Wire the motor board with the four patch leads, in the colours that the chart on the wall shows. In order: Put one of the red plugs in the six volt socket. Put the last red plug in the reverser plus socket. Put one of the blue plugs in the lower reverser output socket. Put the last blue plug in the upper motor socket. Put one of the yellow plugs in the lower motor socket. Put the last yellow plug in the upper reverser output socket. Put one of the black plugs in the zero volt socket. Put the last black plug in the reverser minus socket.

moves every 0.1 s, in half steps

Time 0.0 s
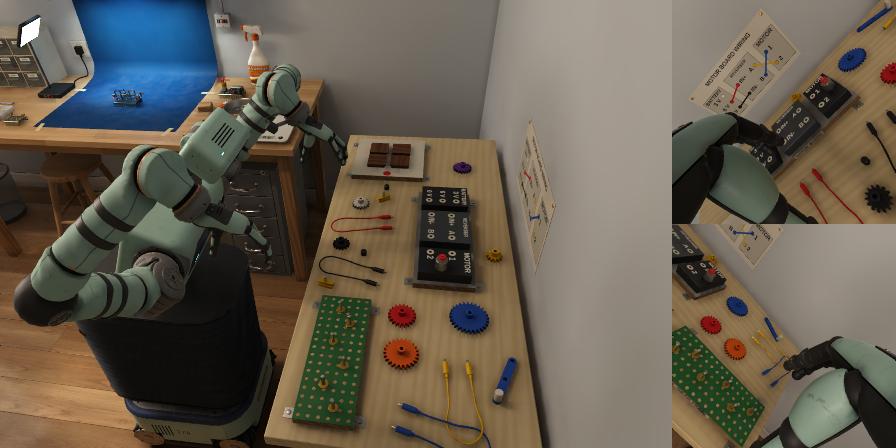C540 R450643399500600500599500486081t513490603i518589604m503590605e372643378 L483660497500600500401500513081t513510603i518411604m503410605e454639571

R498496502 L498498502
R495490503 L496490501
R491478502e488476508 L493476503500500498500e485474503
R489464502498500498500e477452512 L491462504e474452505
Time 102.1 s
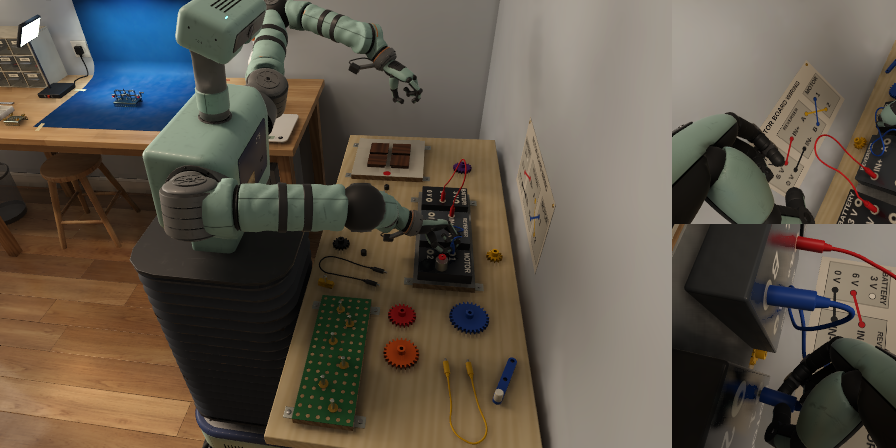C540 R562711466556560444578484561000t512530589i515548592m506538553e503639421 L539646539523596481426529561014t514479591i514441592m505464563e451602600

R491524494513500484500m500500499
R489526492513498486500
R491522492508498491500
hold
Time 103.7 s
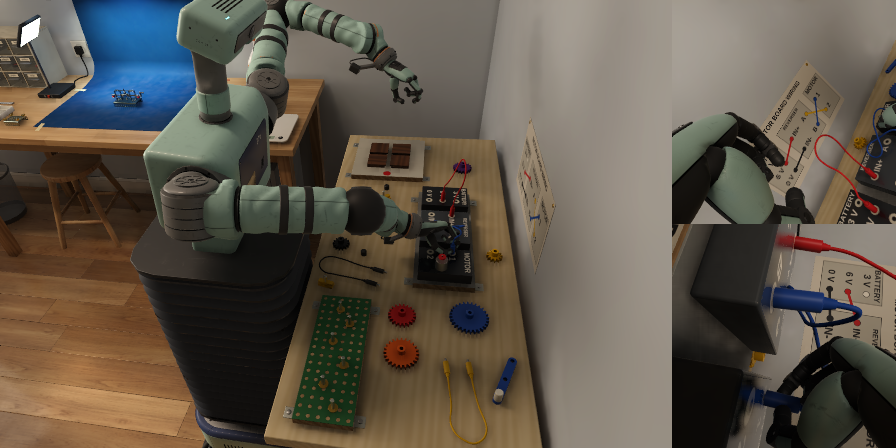C540 R562712466559560446577479560000t510530589i515547592m506538552e503640421 L539646539523596481426529561014t514479591i514441592m505464563e451602600

R495516497t505508496i502490495m500500499
R495516497500500502500t505509496i502489494
R496510497t505511494i502487492
R498500498t505513494i501485491m500500501
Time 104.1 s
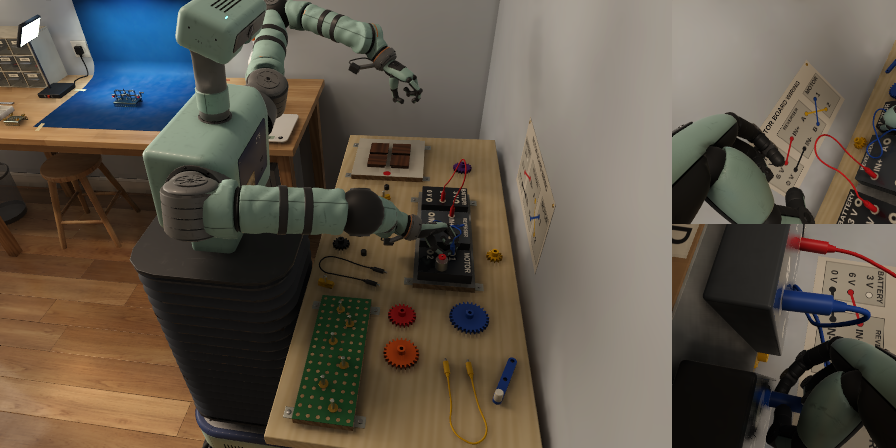C540 R562713466559560446577479560000t510530589i517548593m506538551e503642422 L539646539523596481426529561014t514479591i514441592m505464563e451602600

R498492498t506514492i501484490
R498490500t506516491i502483489
Rt505517490i503483488
hold
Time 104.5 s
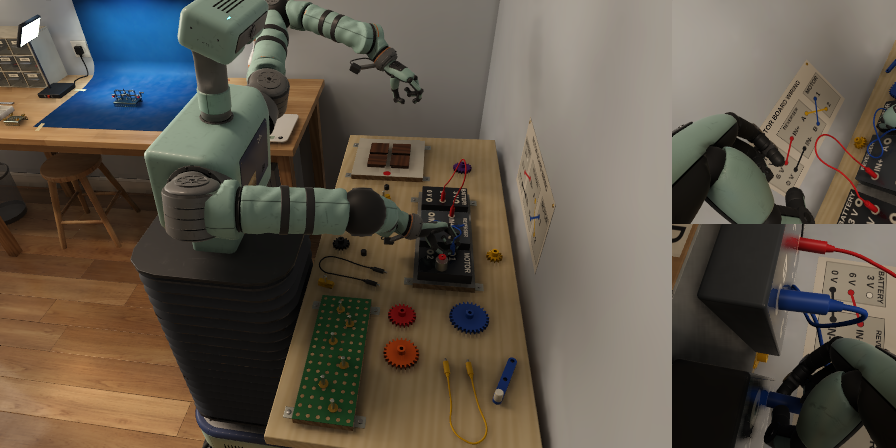C540 R562713466558560446577480560001t511529590i516547593m506538552e503641421 L540646539523596481426529561014t514479591i514441592m505464563e451602600

hold
R496496499i503484489
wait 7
Ri503484490
Rt502509496i501492496
Rt500499500i500499500
Ri500501500
R498496498t500498500i500501499
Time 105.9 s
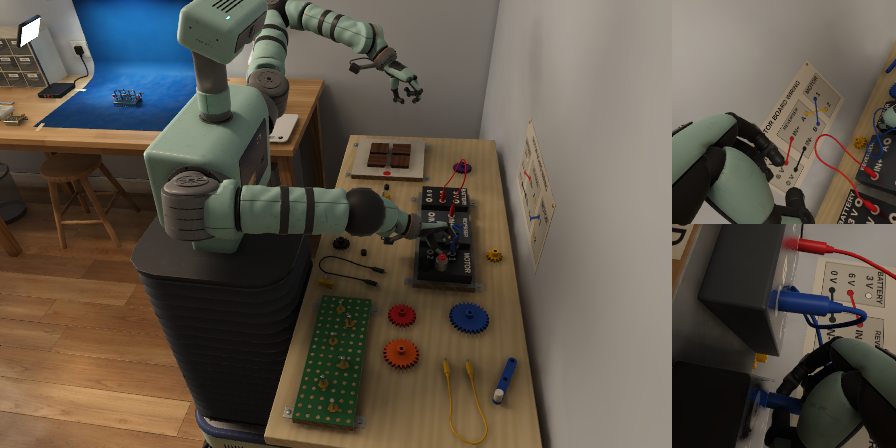C540 R562713466559560446577479560003t511528590i515549594m506538552e503641421 L539646539523596481426529561014t514479591i514441592m505464563e451602600

Rt500498500i500502499
Rt500497499i500503499
Rt501491500i499511499m500499504
Rt502493500i499509499m500499505
Rt503496501i499506499
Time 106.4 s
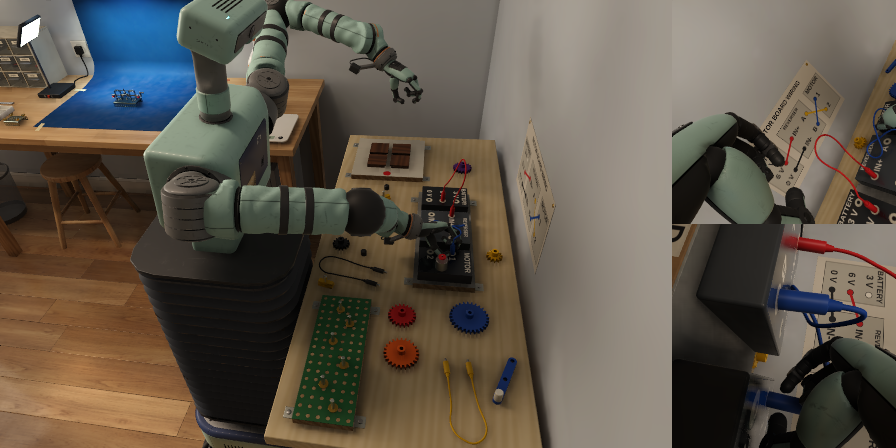C540 R562713466559560446577479560014t511521590i515557592m506537555e503641421 L539646539523596481426529561014t514479591i514441592m505464563e451602600

Rm500500503
Rm499500503
Rt501501500m499500504
R496492501m499500504
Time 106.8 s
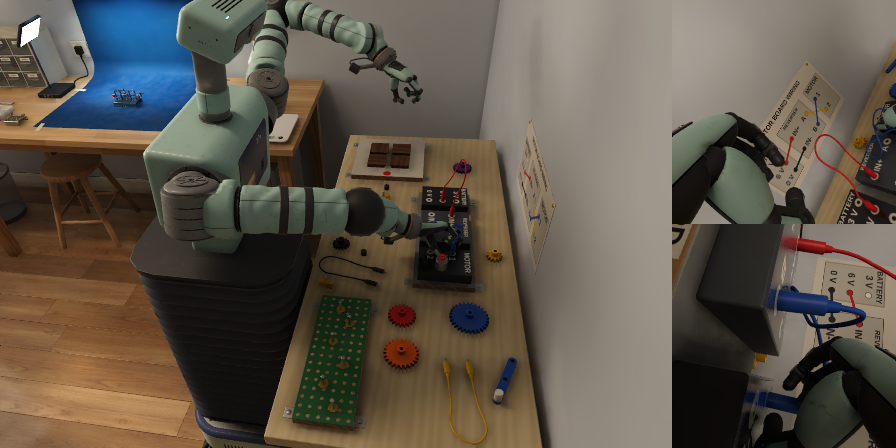C540 R562713466559560446577479560015t514520591i514558592m505537558e503641421 L539646539523596481426529561014t514479591i514441592m505464563e451602600

R491484504m500500505
R483472511m500500504
R476458518m500500501
R471446523
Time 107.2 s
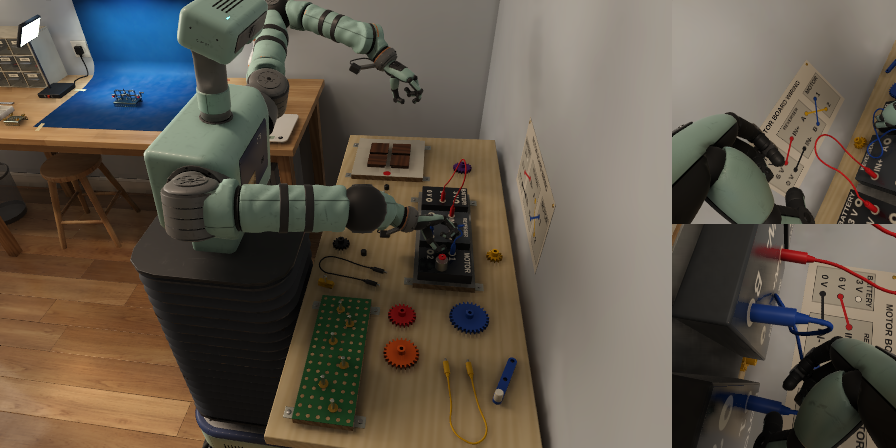C540 R559707469559560446577479560014t514521591i514558592m505537563e503638421 L540646539523596481426529561014t514479591i514441592m505464563e451602600

R470438525e503462507
R470432525e502456509
R470430525e500460508
R470426525e498458508
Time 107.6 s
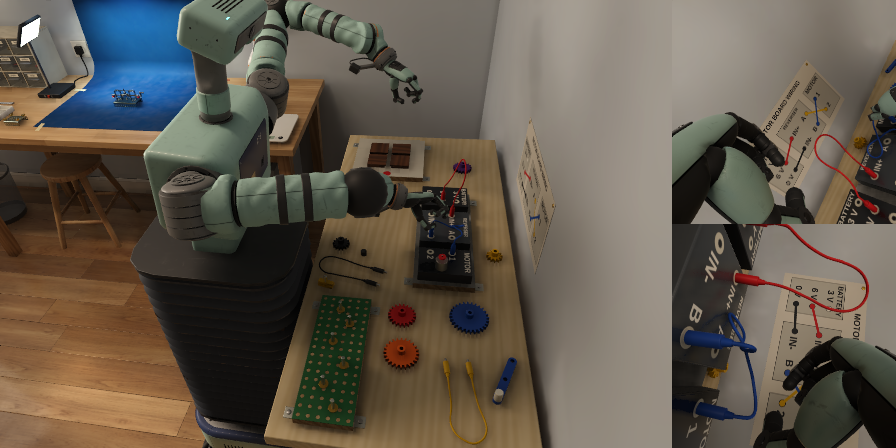C540 R553693475559560446577479560014t514521591i514558592m505537563e504629422 L539646539523596481426529561014t514479591i514441592m505464563e451602600

R469418524e498454510
R471426521e497458505
R478444516e496470507
R486464509
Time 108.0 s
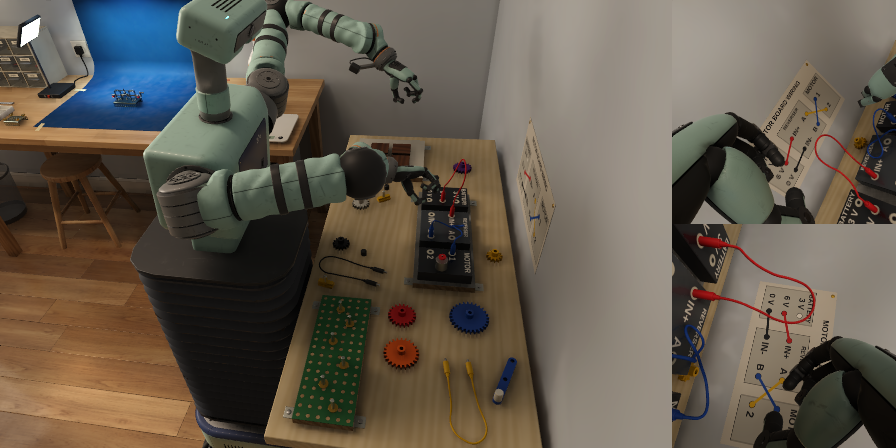C540 R547678480559560446577479560014t514521591i514558592m505537563e503620423 L539646539523596481426529561014t514479591i514441592m505464563e451602600

hold
hold
hold
hold
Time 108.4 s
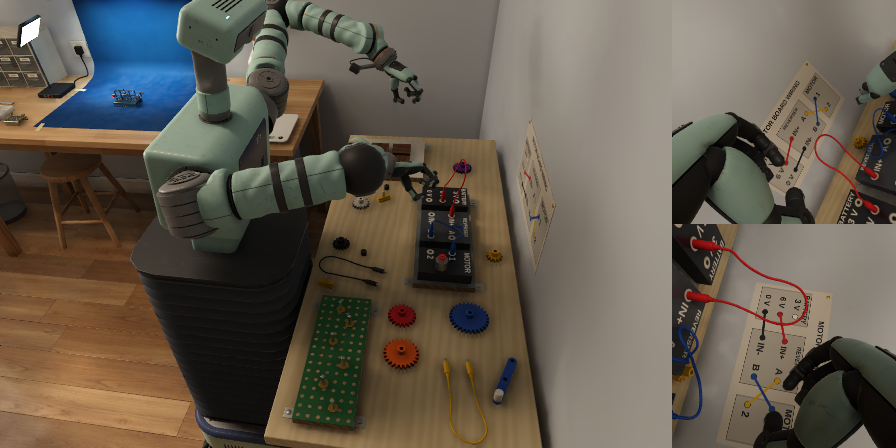C540 R547677480559560446577479560014t514521591i514558592m505537563e503619424 L540646539523596481426529561014t514479591i514441592m505464563e451602600

R496498497
R498504491503502507500
R499518475510508522500e505516466
R499538455520516541500e507536436
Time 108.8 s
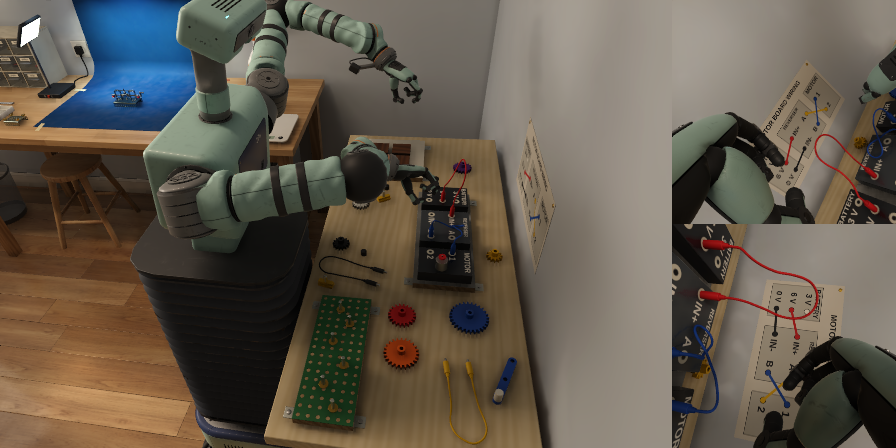C540 R547680477548570447582486556014t514521591i514558592m505537563e503620420 L539646539523596481426529561014t514479591i514441592m505464563e451602600

R497554434533522560500e504556409
R494560421547526571500e493570382
R490554410560526574500e475582362
R491540396573528570500e449588349
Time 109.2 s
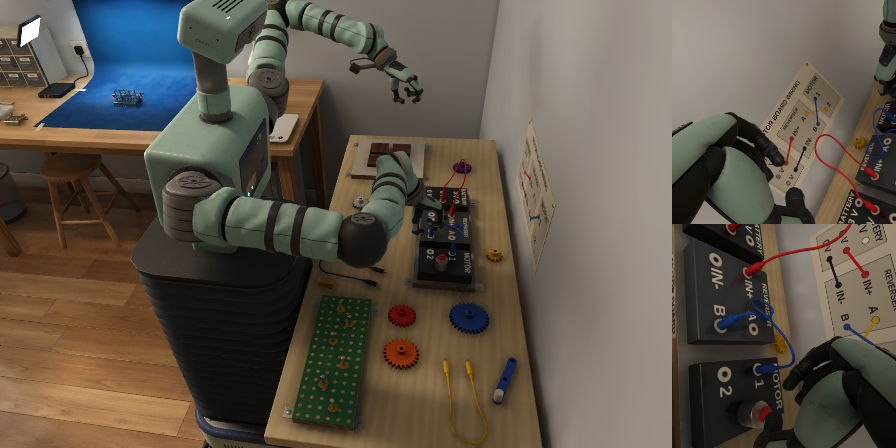C540 R544694460494597477591515540014t514521591i514558592m505537562e502635395 L540646539523596481426529561014t514479591i514441592m505464563e451602600

R498522379582532558500e421586345
R506502358586536538500e396576350
R513486337580540516500e377560363
R513472319567544501500e369538383
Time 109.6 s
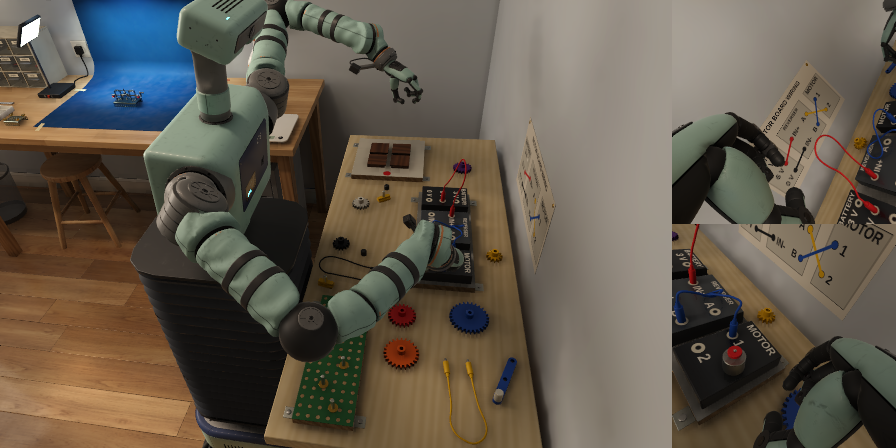C540 R545694429475587542596517524014t514521591i514558592m505537562e480651362 L539646538523596481426529561014t514479591i514441592m505464563e451602600

R507464316551544490500
R500460329536540483500
R493462356522534484500
R491468394513524488500
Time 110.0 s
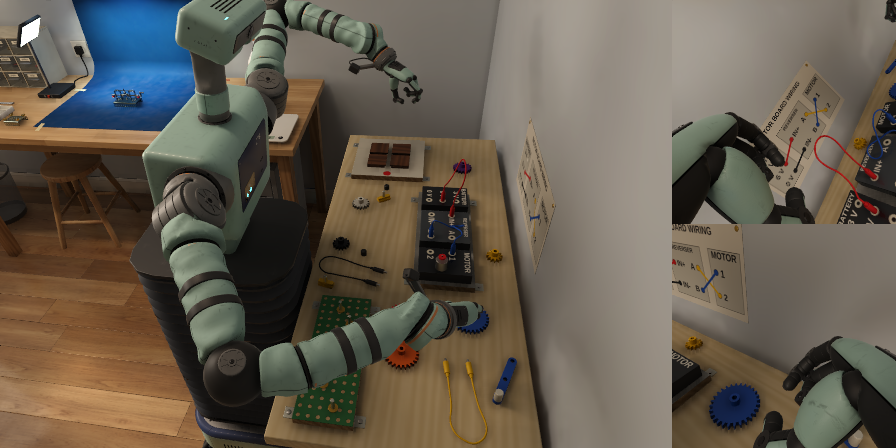C540 R546685395499576565600503498014t514521591i514558592m505537562e454651345 L539646538523596481426529561014t514479591i514441592m505464563e451602600

R494480440506514491500
R497492477
hold
hold
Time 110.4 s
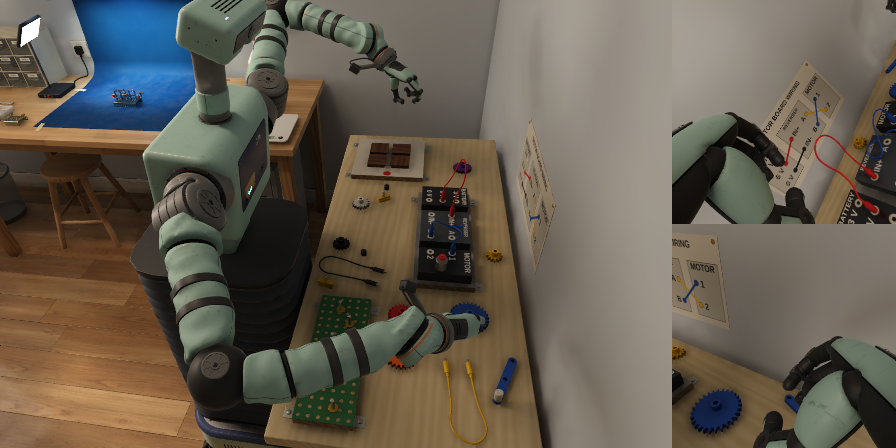C540 R546684390504574567600500494014t514521591i514558592m505537562e449650343 L539646538523596481426529561014t514479591i514441592m505464563e451602600

hold
R498496502
hold
R498496502
R497498504
R497498504
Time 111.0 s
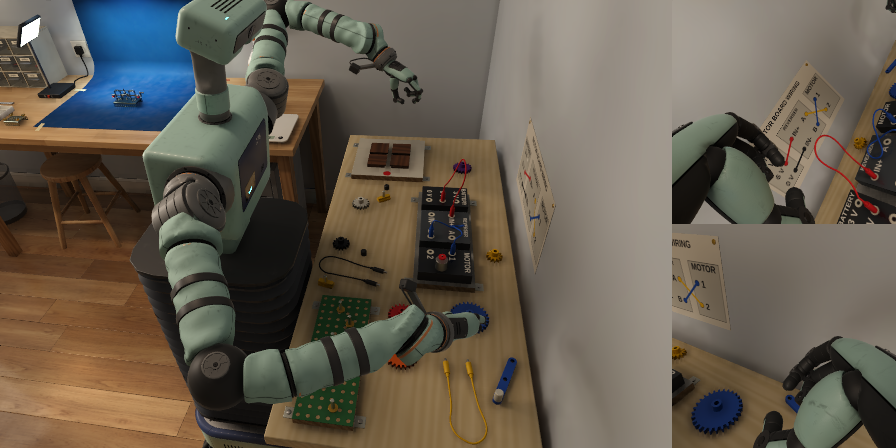C540 R546684391504574567600500494014t514521591i514558592m505537562e449650343 L539646538523596481426529561014t514479591i514441592m505464563e451602600

hold
hold
R498512498
R497532493
